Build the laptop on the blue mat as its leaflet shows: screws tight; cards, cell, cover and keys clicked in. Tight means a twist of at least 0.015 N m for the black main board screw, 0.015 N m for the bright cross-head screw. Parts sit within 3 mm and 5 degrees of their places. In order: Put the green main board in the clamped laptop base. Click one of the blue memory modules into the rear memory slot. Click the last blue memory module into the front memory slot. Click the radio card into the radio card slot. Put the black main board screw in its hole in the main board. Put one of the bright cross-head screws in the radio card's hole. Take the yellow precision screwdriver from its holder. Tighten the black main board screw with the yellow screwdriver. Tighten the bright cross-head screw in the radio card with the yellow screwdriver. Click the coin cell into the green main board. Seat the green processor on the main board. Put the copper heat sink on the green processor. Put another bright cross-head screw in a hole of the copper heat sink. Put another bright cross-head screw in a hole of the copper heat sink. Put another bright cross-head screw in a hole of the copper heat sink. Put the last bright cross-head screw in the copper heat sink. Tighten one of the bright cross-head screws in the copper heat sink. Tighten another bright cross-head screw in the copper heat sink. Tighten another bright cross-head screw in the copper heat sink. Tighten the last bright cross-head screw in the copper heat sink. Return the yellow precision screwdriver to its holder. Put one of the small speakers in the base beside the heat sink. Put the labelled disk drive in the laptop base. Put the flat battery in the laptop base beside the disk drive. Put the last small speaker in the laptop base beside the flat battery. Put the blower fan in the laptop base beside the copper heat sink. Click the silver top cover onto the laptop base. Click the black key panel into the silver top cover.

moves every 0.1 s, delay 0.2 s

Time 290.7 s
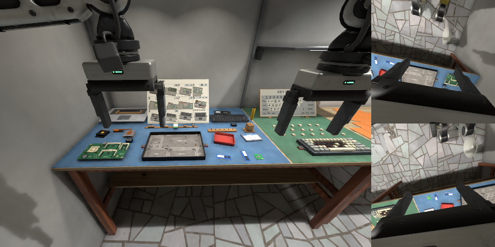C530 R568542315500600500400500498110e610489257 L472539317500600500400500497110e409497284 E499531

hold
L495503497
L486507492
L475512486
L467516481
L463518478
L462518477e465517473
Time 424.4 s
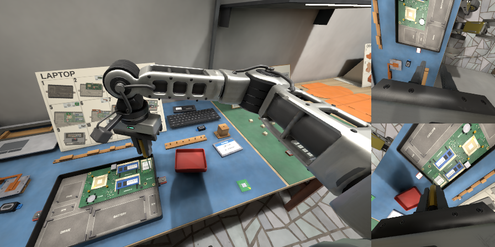C538 R471579316500600500401500513016e542533324 L413560269500600500530500405036e373521211 E483539

R500499500500440499500
R500499500500445499500
R500500500500465500500
hold
R500500500500498500500
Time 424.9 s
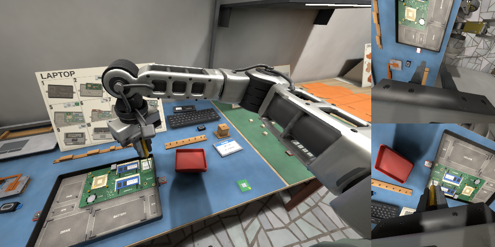C538 R471579316500600500439500421016e542533324 L413560269500600500530500405036e373521211 E483539

hold
hold
R500503500
R500506500500504500500
R500505500500525500500
R500502500500547500500
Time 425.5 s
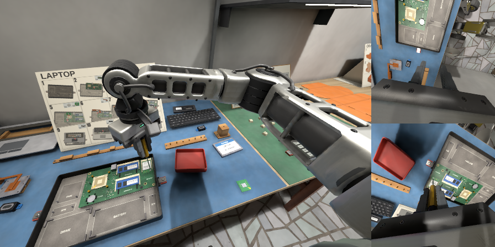C538 R471579316500600500443500418016e542533324 L413560269500600500530500405036e373521211 E483539

R500502500500557500500
R500502500500560500500
R500502500500560500500
R500502500500560500500
R500502500500560500500
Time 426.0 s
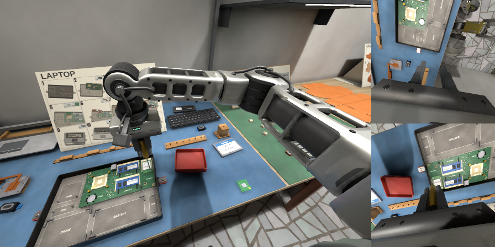C538 R470580317500600500401500484016e542534324 L413560269500600500530500405036e373521211 E483539

R500502500500561500500
R500502500500561500500
R500502500500560501500
R500502500500560501500
R500502500500560500500
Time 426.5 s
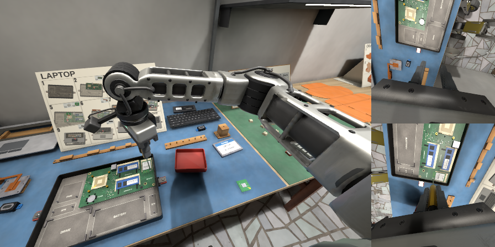C538 R470580317500600500442500582016e542534324 L413560269500600500530500405036e373521211 E483539

R499502500500560500500
R500502500500560500500
R500502500500561500500
R500502500500561500500
R500502500500560500500
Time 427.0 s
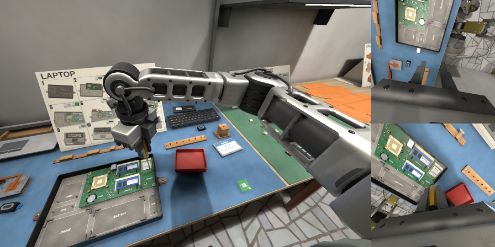C538 R470580316500600500548500588016e542535324 L413560269500600500530500405036e373521211 E483539

R500502500500560500500
R500502500500560500500
R500502500500560500500
R500502500500560500500
R500502500500556500500
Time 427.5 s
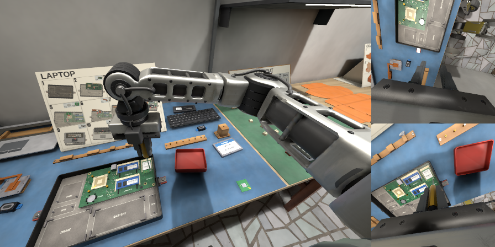C538 R471580316500600500600500506016e542535324 L413560269500600500530500405036e373521211 E483539

R500499500500536500500
R500496500500509499500
R500496500500478500500
R500498500500453500500
R500499501500443500500
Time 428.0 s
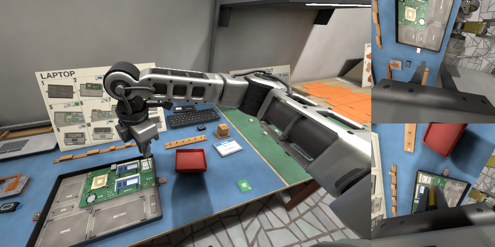C539 R471580316500600500570500428016e541536323 L413560269500600500530500405036e373521211 E483539

R500499500500441500500
R500500500500441500500
R500500500500440500500
R500500500500440500500
R500500500500441501500
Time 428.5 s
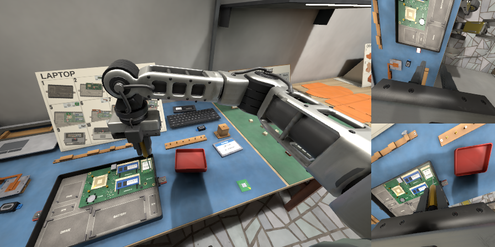C538 R471579316500600500598500521016e541535323 L413560269500600500530500405036e373521211 E483539

R500500500500441501500
R500500500500440500500
R500500500500440500500
R500500500500440500500
R500500500500440500500
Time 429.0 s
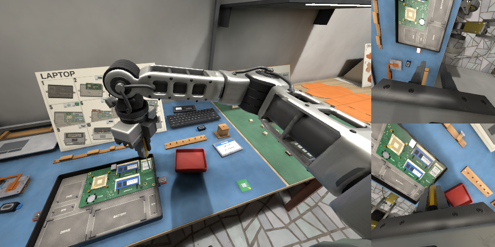C538 R470579316500600500524500597016e542534324 L413560269500600500530500405036e373521211 E483539

R500500500500441500500
R500500500500441500500
R500500500500440500500
R500500500500440500500
R500500500500440500500
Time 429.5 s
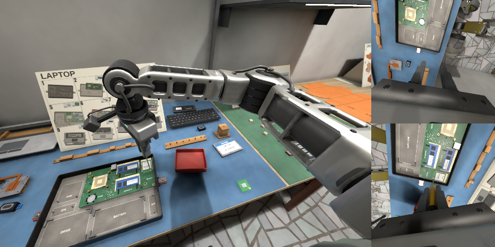C538 R471579316500600500423500564016e542534324 L413560269500600500530500405036e373521211 E483539

R500500500500441500500
R500500500500441500500
R500500500500440500500
R500500500500444500500
R500500500500465500500
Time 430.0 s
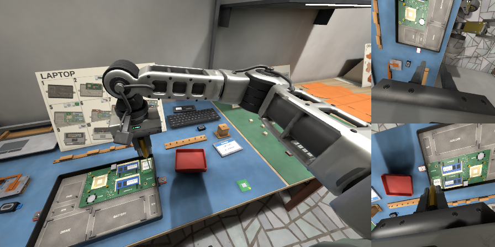C538 R471579316500600500409500459016e542533324 L413560269500600500530500405036e373521211 E483539

hold
R500500500500498500500
hold
hold
R500503500
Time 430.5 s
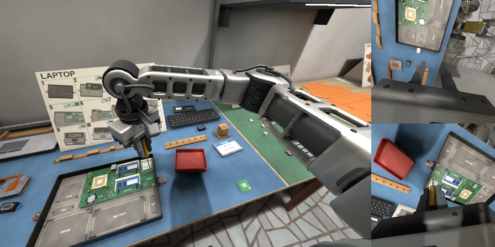C538 R471579316500600500443500418016e542533324 L413560269500600500530500405036e373521211 E483539

R500506500500504500500
R500505500500525500500
R500502500500547500500
R500502500500557500500
R500502500500560500500
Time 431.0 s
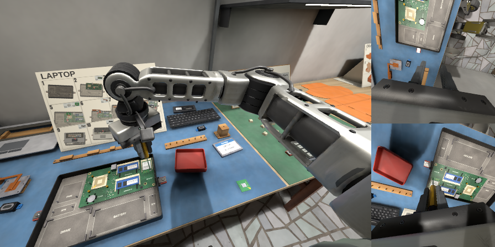C538 R470580317500600500431500427016e542534324 L413560269500600500530500405036e373521211 E483539

R500502500500561500500
R500502500500560500500
R500502500500560500500
R500502500500560500500
R500502500500560500500
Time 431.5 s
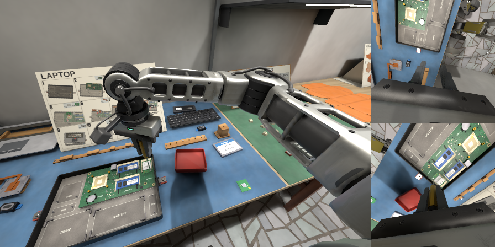C538 R470580317500600500408500538016e542534324 L413560269500600500530500405036e373521211 E483539

R500502500500561500500e501505500
R500502500500561500500
R500502500500560500500
R500502500500560500500
R500502500500560500500
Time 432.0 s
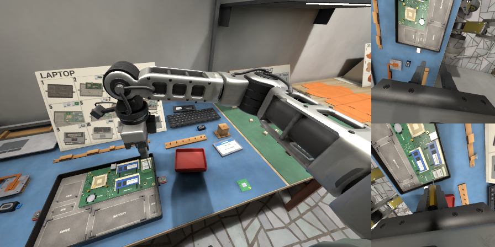C538 R470580317500600500494500600016e541535323 L413559269500600500530500405036e373521211 E483539

R500502500500560500500
R500502500500560500500
R500502500501561500500
R500502500501561500500e498507499
R500502501500560500500
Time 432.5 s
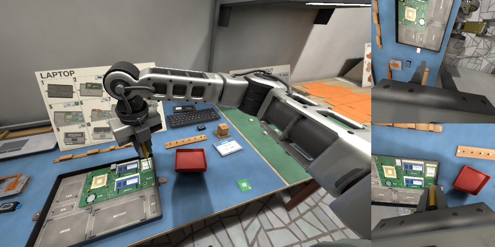C538 R470580316500600500587500549016e541536323 L413559269500600500530500405036e373521211 E483539

R500502501500560500500
R500502500500560500500e502493501
R500501500500556500500
R500498500500536500500
R500496500500509500500
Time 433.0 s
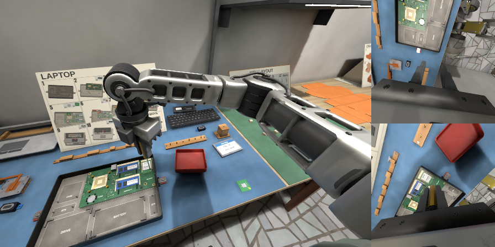C538 R470580316500600500588500453016e541537323 L413560269500600500530500405036e373521211 E483539

R500496500500477500500
R500498500500453500500
R500499501500443500500
R500500500500441500500
R500500500500440500500
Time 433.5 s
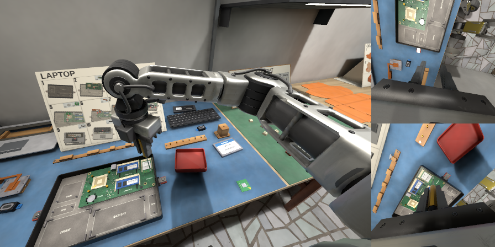C538 R470579316500600500590500457016e541535323 L413559269500600500530500405036e373521211 E483539

R500500500500440500500
R500500500500441500500
R500500500500441501500
R500500500500440501500
R500500500500440500500
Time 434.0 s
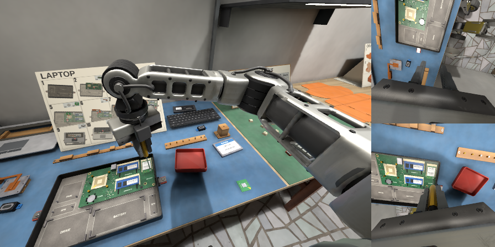C538 R470579316500600500571500570016e541534323 L413560269500600500530500405036e373521211 E483539

R500500500500440500500
R500500500500440500500
R500500500500440500500
R500500500500440500500
R500500500500440500500
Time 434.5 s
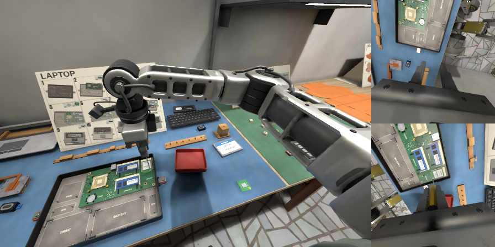C538 R471579316500600500468500595016e542534324 L413560269500600500530500405036e373521211 E483539

R500500500500441500500
R500500500500441500500
R500499500500440500500
R500499500500440500500
R500500500500444500500
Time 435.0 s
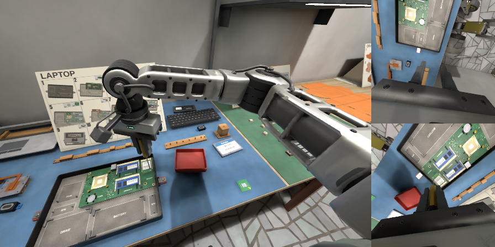C538 R471579316500600500403500524016e542533324 L413560269500600500530500405036e373521211 E483539

R500500500500465500500
R500500500500487500500
hold
hold
R500504500
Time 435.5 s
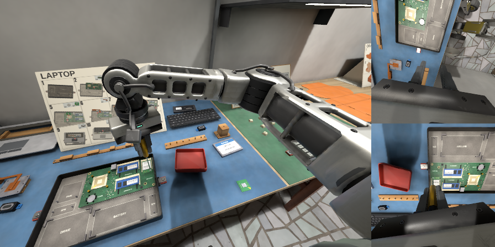C538 R471579316500600500414500449016e542533324 L413560269500600500530500405036e373521211 E483539

R500508500500504500500
R500507500500523500500
R500504500500544500500
R500504500500554500500
R500504500500556500500
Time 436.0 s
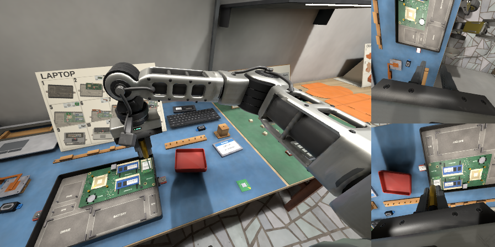C538 R470580317500600500404500471016e542534324 L413560269500600500530500405036e373521212 E483539

R500504500500557500500
R500504500500557500500
R500504500500557501500
R500504500500556501500
R500504500500556500500
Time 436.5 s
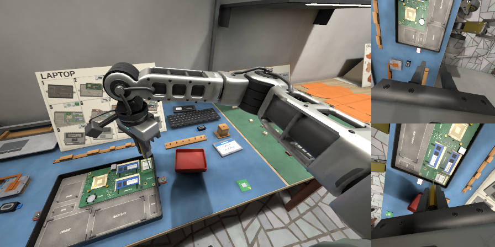C538 R470580317500600500420500560016e541534324 L413560269500600500530500405036e373521211 E483539

R499504500500557500500
R500504500500557500500
R500504500500556501500
R500504500500556501500
R499504500500557500500
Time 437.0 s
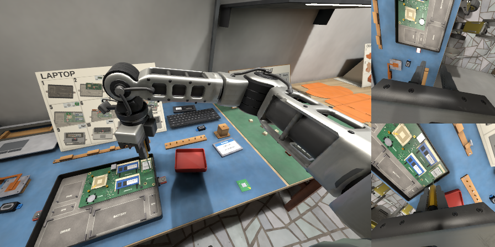C538 R470580317500600500512500599016e541535324 L413560269500600500530500405036e373521211 E483539

R499504500500557500500
R500504500500557500500
R500504501500557501500
R500503501500553500500
R500500501500533500500
